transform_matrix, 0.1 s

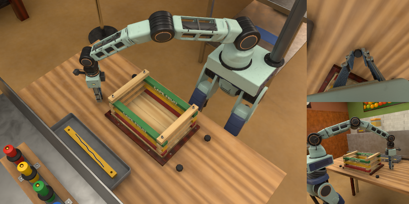R 517 -439 25, 0 0 -100, -67 -74 0, 29. Base. Camera 940 347 1154, -42 -40 -81, -68 73 -1
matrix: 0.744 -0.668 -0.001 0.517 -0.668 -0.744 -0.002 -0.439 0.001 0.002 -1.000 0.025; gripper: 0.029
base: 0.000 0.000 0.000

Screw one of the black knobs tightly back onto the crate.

matrix: 0.747 -0.665 -0.001 0.516 -0.665 -0.747 -0.002 -0.439 0.001 0.002 -1.000 0.043; gripper: 0.000
